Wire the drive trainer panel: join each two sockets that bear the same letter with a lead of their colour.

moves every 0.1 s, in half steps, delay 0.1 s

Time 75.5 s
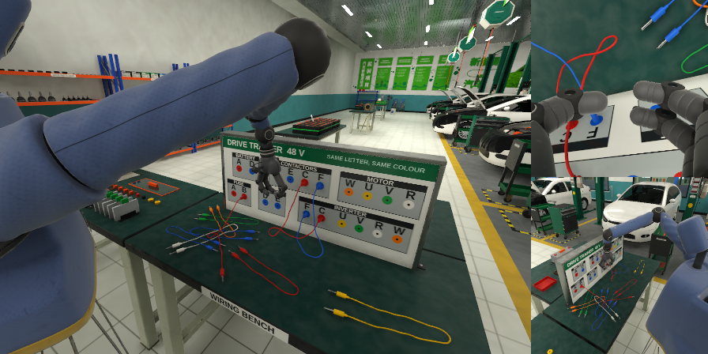C521 R508609481515599504442506581024t500476659i515523660m485523660e515486375

R420594535506548499500
R426598534506546499500e488580571
R432598534506540499500e482578570
R441598531505534497500e481580564
R457590522504522499500e486574548
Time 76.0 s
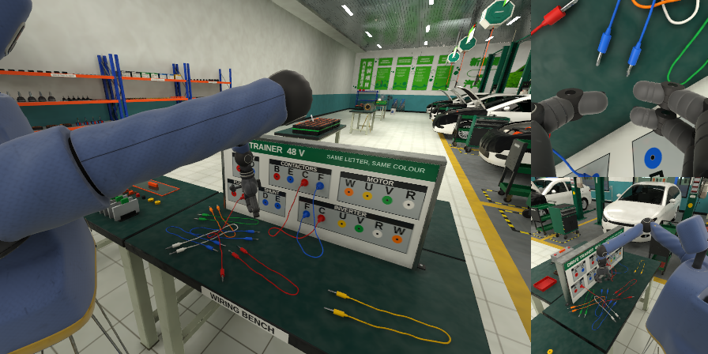C521 R489635490517598502480502598024t500476659i515523660m485523660e512506394

R473574513502510498500e492558531
R487548506e497542518
R491530502e498526510
R496512501
R496502499
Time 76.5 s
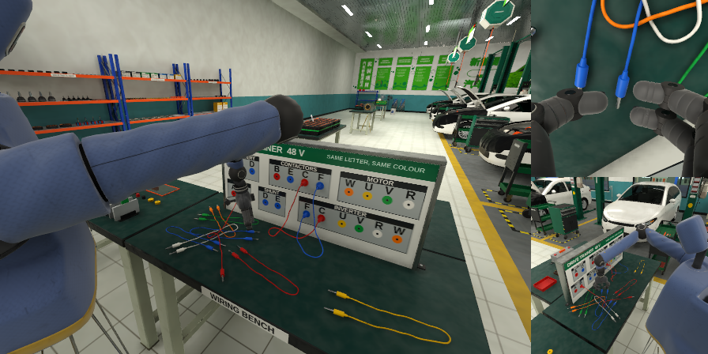C521 R484651493518598502487501599024t500476659i515523660m485523660e509519403

hold
hold
R497506504
R496516507502500500500
R495524507
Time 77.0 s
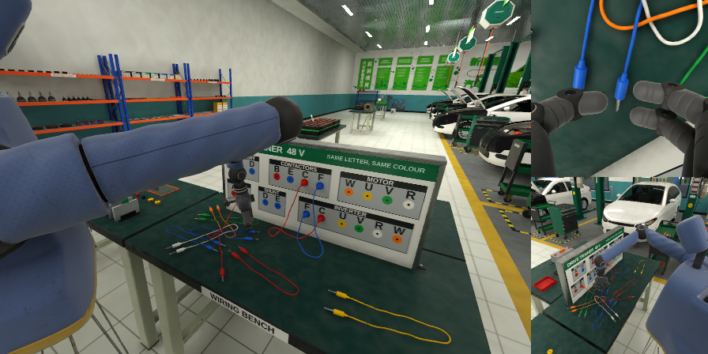C521 R483653494518598502487500599024t500476659i515523660m485523660e509521403

R497526506
R497524504
R498520502
R497514506
R496508511t500504500i500496500m500496500
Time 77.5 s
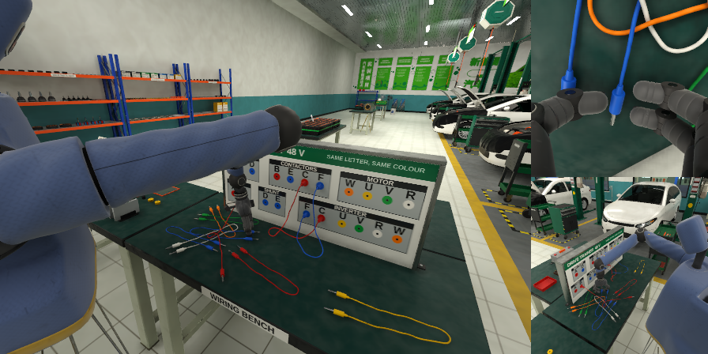C521 R483659495518598503487500599024t500476659i515523660m485523660e509525404

R496506511i500495500m500495500
R496504507t500504500i500495500
R497504504t500503500i500495500m500495500
R498506502t500503500i500495500m500495500
Rt500503500i500495500m500495500
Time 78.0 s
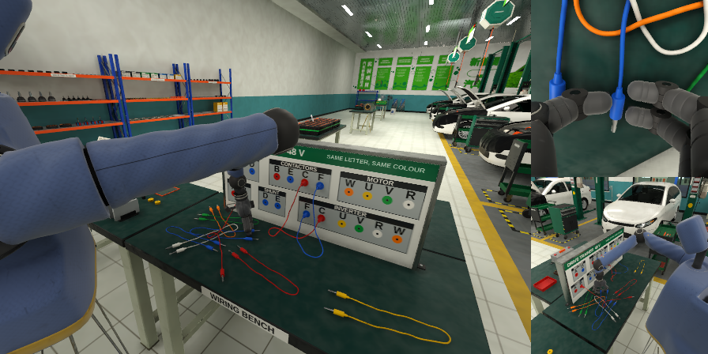C521 R483661497518598503487499599012t500482659i515516659m485516660e507527406

Rt500504500i500496501m500495500
Rt500498500i500496501m500501500
Rt500500499i500501502m500499500
Rt500507496i500497499m500494497
Rt500515491i500492495m500488493
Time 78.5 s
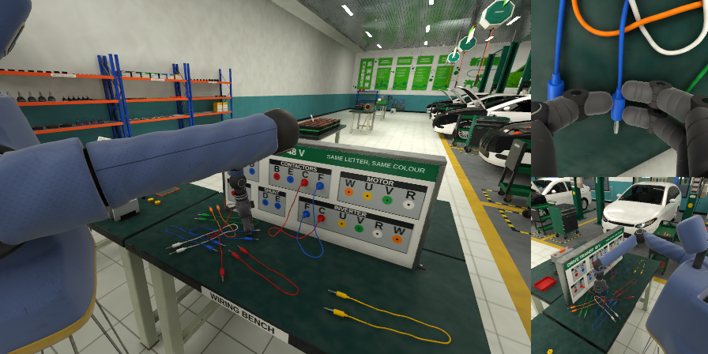C521 R483661497518598503487499599009t500482659i515511659m485514660e508527406

Rt500520488i500486493m500483491
Ri500486493
hold
Rt500519488
Ri500486493m500482491
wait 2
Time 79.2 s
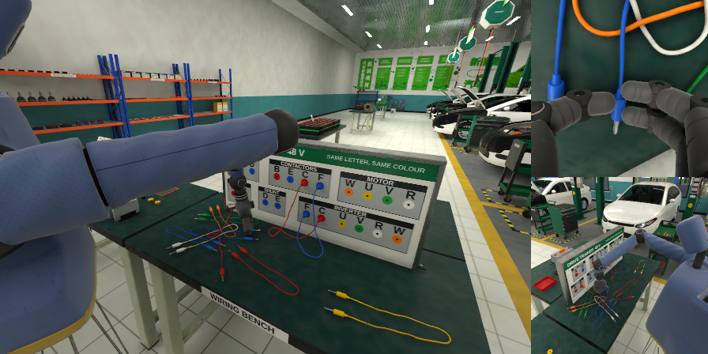C521 R483661497518598503487499599005t500485658i515511658m485513660e508527406

hold
R496492499e498494502
R494482499500500500500e498486500
R494474501t500519488
R492468500t500516490i500489494m500485492
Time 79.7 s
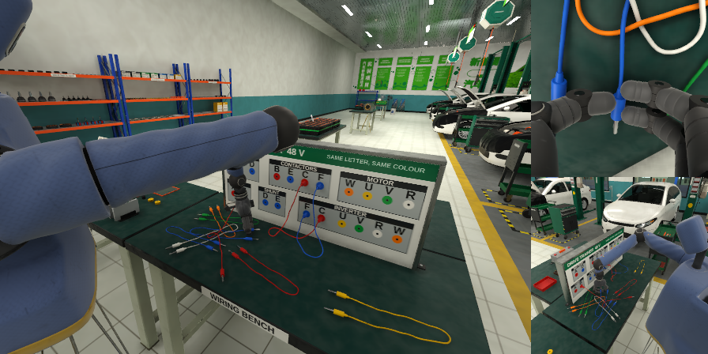C521 R483659497518598503487499599005t500485659i515510659m485513661e507526406

R490458498500496500500t500515491m500486493
R487444493500490500500
R485424485500478502500
R484406478500466502500e511430463
R484394466498456502500t500516490m500485492e514416450
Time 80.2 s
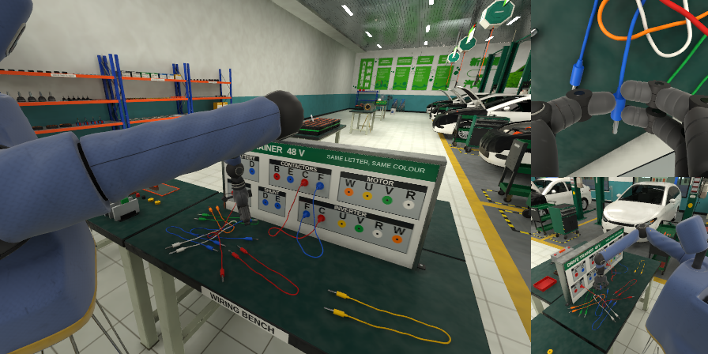C521 R480644494517598506475499597005t500485659i515510659m485513661e509517402

R482386456497450504500t500518489i500487493m500484491e516414438
R485390442497446504500t500520487i500486492m500482490e521418423
R487400430497446504500i500485491m500481489e523426415
R488422426497454504500t500521486
R487444432498462502500
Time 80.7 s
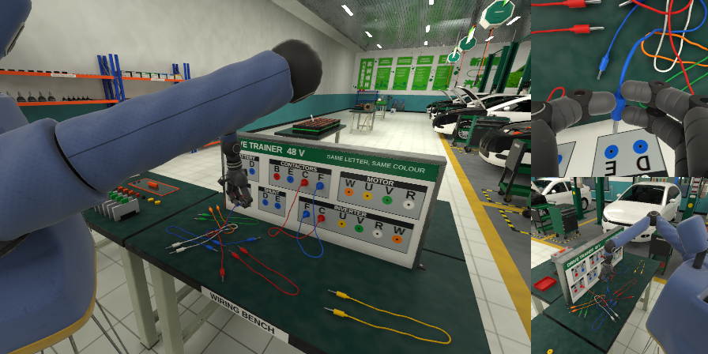C521 R476616480512599511434499575004t500485659i515510659m485513661e513493383

R482474447496470501500
R475498471496476501500
R473520505496478501500t500519487i500485492m500482490
R473538533498476502500t500516490i500488494m500485492e492526539
R481556557498478502500t500515490i500489494e487538557
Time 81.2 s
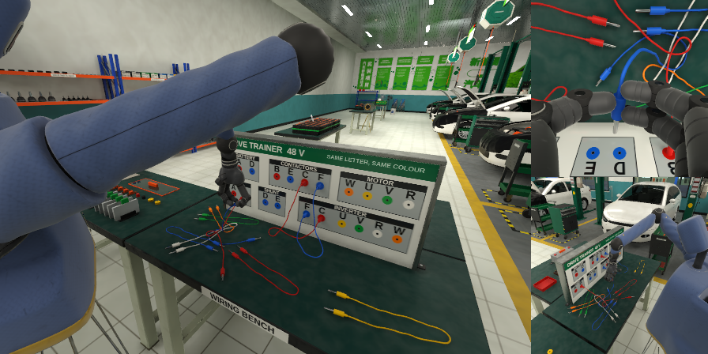C521 R471614472508599512417500555004t500485659i515510660m485513661e516488374

R494564570498482502500t500516490i500488494e488550563
R525566572500490500500t500518488i500486492m500483490e494556552
R557564564t500520487i500485491m500482490e501556535
R575550562t500521486m500481489e501548525
R578532560i500484491e497536524
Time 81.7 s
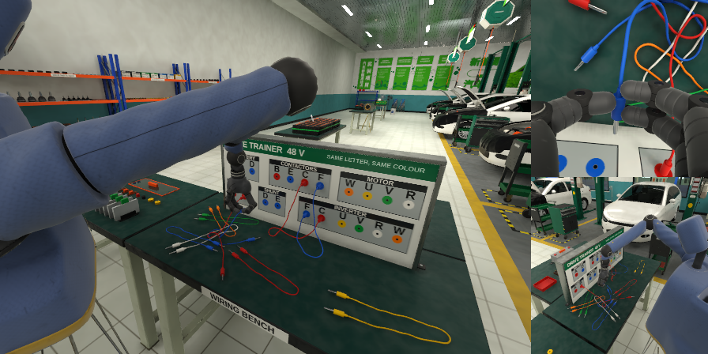C521 R480633492505599511411500546004t500485659i515510660m485513661e513502390

R562516557e493528525
R545506550e489520526
R527500538
R515496525
R508496512t500520487i500485491
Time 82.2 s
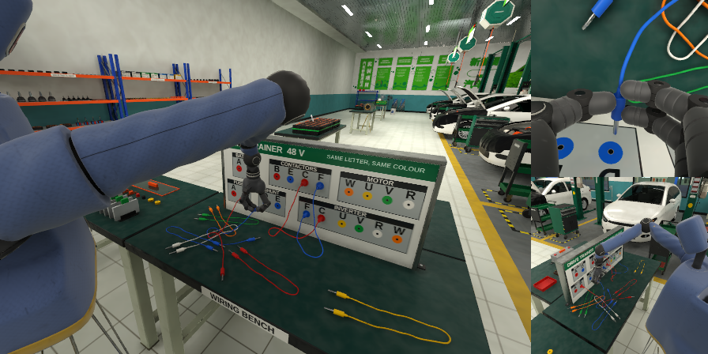C521 R491636503505599511411500546004t500485659i515510660m485513661e511506395

R501498504t500517490i500488493m500484492
Rt500516490i500489493m500485492
hold
R498496502
R500494508500502500500
R505494515
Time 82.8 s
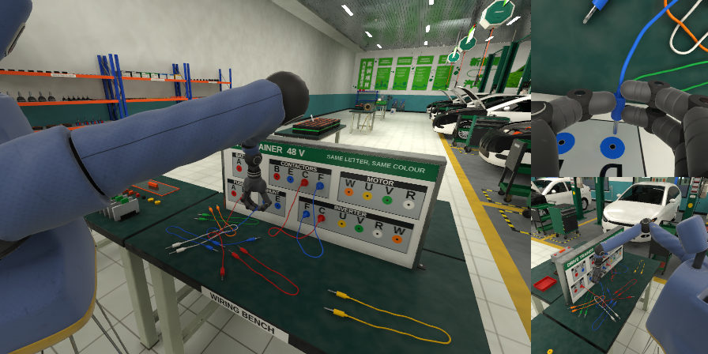C521 R492635504506599512411500546004t500485660i515510660m485513661e510506396

R508494522498502500500
R509494524498502500500
R510498522
R509502518
R509500518
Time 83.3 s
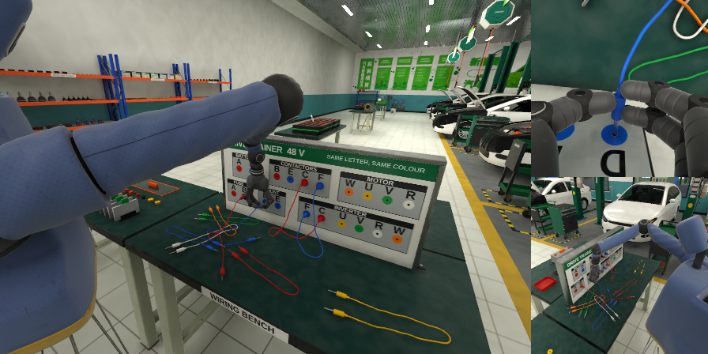C521 R496635510505599511412500548004t500485660i515510660m485513661e507508401

R510496520
R510496522
R511496525t500517489i500488493m500484491
R511498525t500519487i500486492m500483490
R515496525t500520486i500485491m500481489e486506520
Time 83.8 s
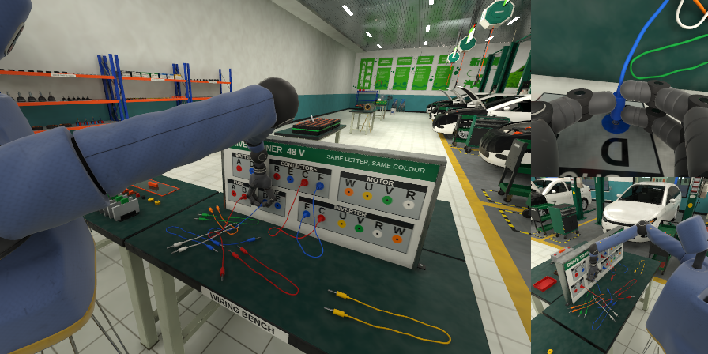C521 R498635515505599510412500548004t500485660i515510660m485513661e505509404

R512498523t500521485i500484490e484502521
R510498520e489506516
hold
hold
hold
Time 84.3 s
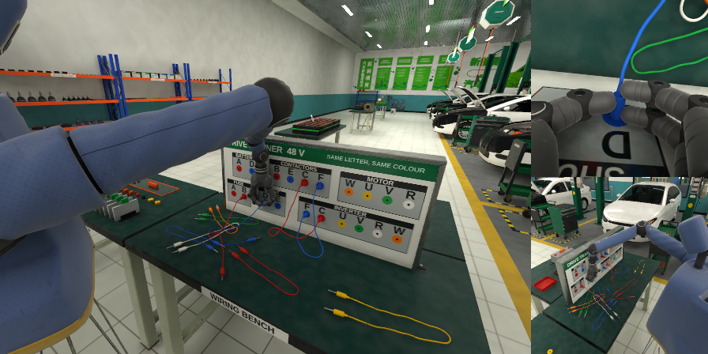C521 R499635516505599510412500547004t500485660i515510660m485513661e503510406

R504498509t500519487i500487492m500483490
R498498502t500508493i500497496m500494494
R496496499t500496498i500508500m500505498
R496494499t500491500i500512501m500510499
R493488495t500490500i500513502m500510500
R487484485t500494501i500507501m500510501
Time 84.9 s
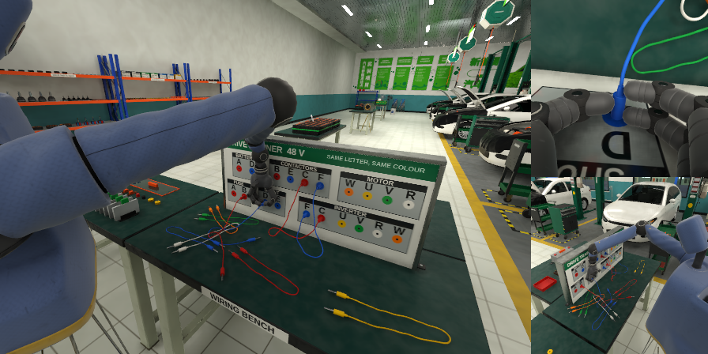C521 R499635517506599511412500547013t500481658i515516659m485516659e504509405

R481480474i500502500m500505500
R477476463m500500501
R471470449t500501500m500498500
R463468438500502502500
R459472420500516500500e529476445
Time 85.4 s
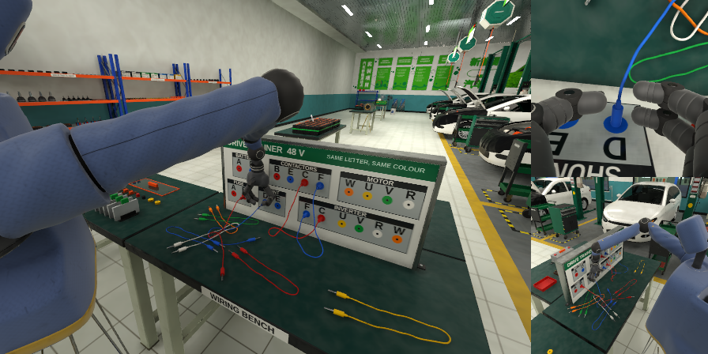C521 R493629506506599511412500548025t500476659i515523660m485523660e510503395

R459486406500530498500e529484445
R467512408502538498500e532506451
R477538418502540498500
R489566433503542496500
R494584448501542496500
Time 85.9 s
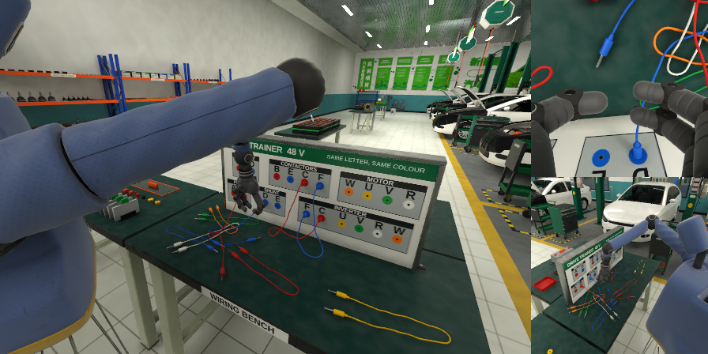C521 R486632483511599512430499572025t500476659i515523660m485523660e518505383

R496580467500532498500e511558508
R495566485500518498500e503546515
R495544493500508498500
R496526497
hold
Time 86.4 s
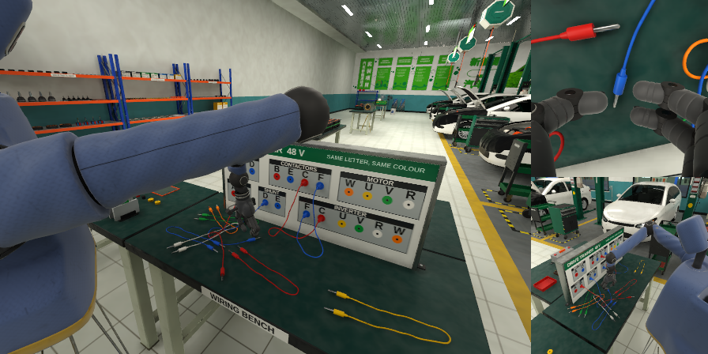C521 R486649477516598510447500585025t500476659i515523660m485523660e520515385

R498502500
hold
hold
R495506505500502500500
R493514507500506500500
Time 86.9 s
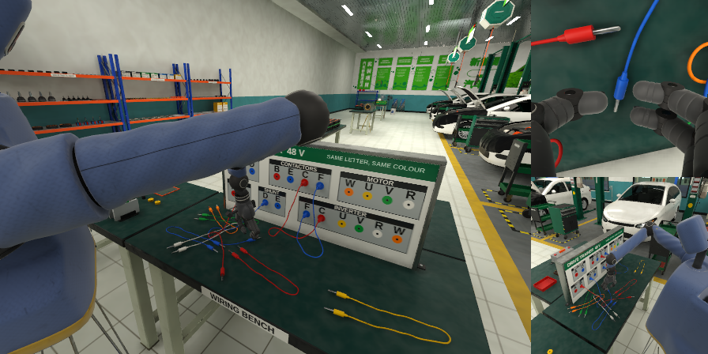C521 R486651477516598510447500585025t500476659i515523660m485523660e520516385

R495522505
R495526505500504500500
R496526501
R496522499t500504500i500496500m500496500
R498516500i500495500m500495500
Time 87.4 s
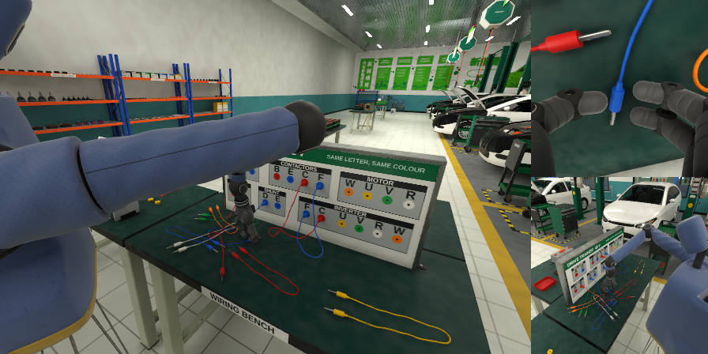C521 R485659478516598509450500587023t500477659i515522660m485522660e520522387

R496514501t500504500i500495500m500495500e496512509
R498510502t500503500i500495500m500495500e496506507
R498506500t500503500i500495500m500495500
R498504498t500503500i500496501m500495500
R498504500t500504500i500496501m500495500
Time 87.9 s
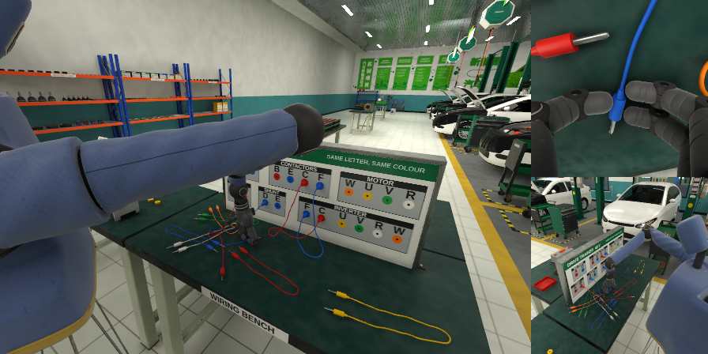C521 R485661478516598509450500587009t500482659i515514659m485514660e519523388

Rt500499500i500496501m500495500
Rt500503497i500498500m500497498
Rt500512493i500492497m500491495
Rt500519488i500488493m500486491
R498500498t500520488i500486493m500485491
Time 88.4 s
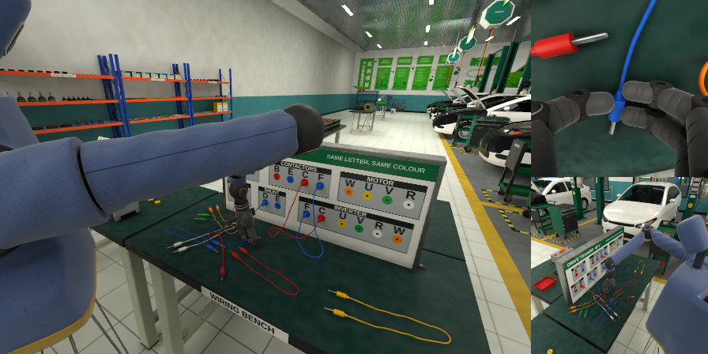C521 R485661478515598509450499587006t500484658i515511658m485512660e519523388

R496492499m500484491
R496482501
R495472503t500518488
R498464502t500515491i500489495m500486493
R508454500i500490495m500487493
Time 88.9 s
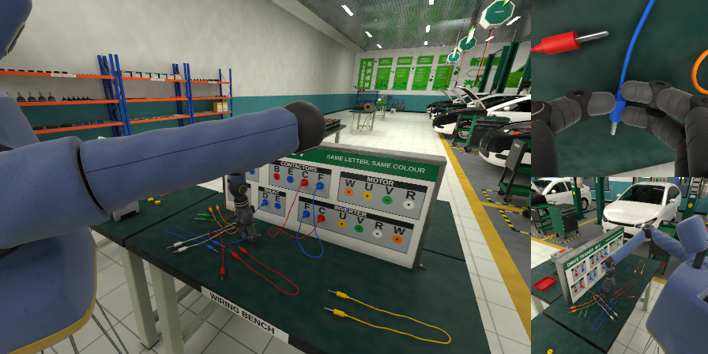C521 R485657478516598510450499587005t500485658i515511659m485512660e519522388

R518444502
R533434509e502458480
R549422518e500450478
R556410527498492502500e498448479
R552402535498482502500e496448481
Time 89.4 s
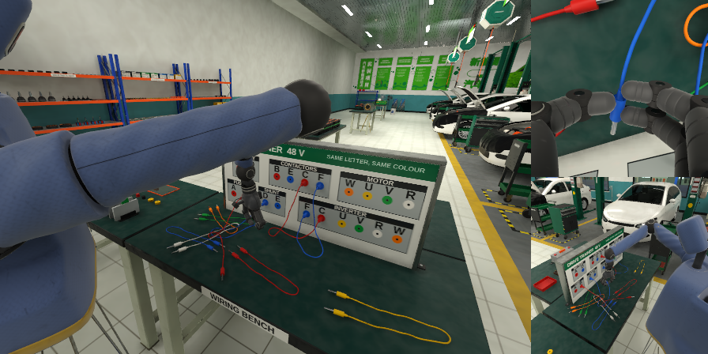C521 R494640481515598510449499586005t500485659i515511659m485512661e520511383

R531398541500474502500e487444491
R502398543498466502500e479444504
R468402549498462500500i500489495m500486493e468444520
R439412551498460500500t500517489i500487493m500485491e461448531
R419422551498460502500e455454540
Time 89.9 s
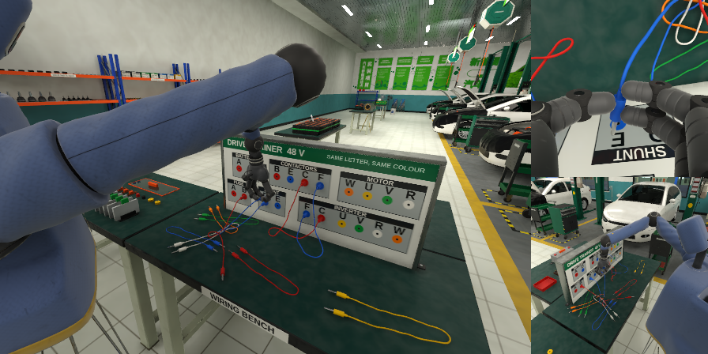C521 R495614492511599512427500568005t500485659i515511659m485512661e515495382

R412434552498462502500m500484491e454462546
R418448555498466502500e453474552
R430460557498472502500t500515491i500489495m500487493e453482554
R452474556498482502500
R478484551500492500500
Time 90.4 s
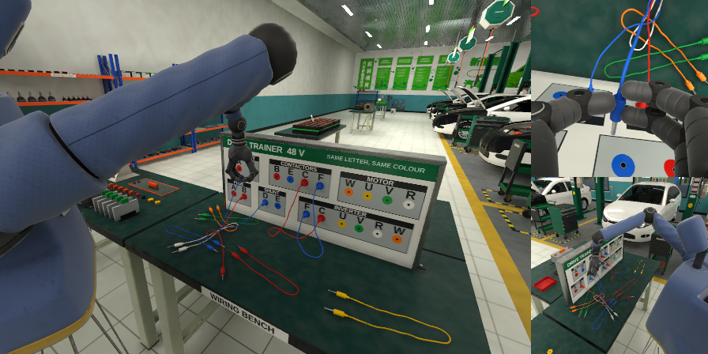C521 R475600507506599512409500542005t500485659i515511659m485512661e502484394

R496490540
R503494525m500486493
R502496511
R500498502
hold
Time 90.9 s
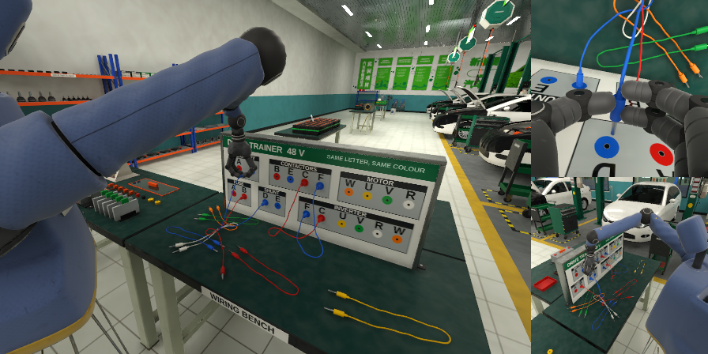C521 R474598515506599512408500540005t500484659i515511660m485512661e496484401

hold
hold
R503496507500502502500
R507494514500504502500
R511494518498506500500
R510496520498504500500
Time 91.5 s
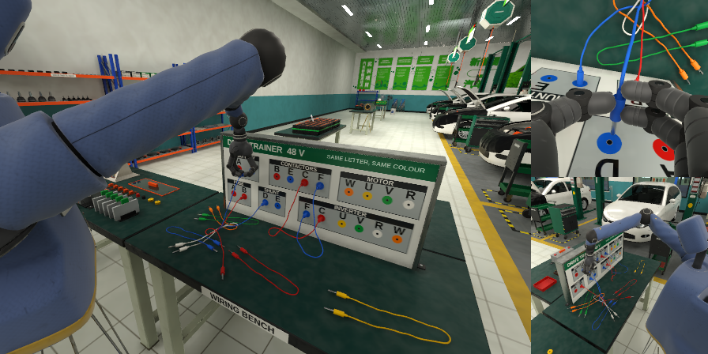C521 R476597517505599511409500542005t500484659i515511660m485512661e495485403

R508500520
R507504518
R509502518
R510496520
R512496523
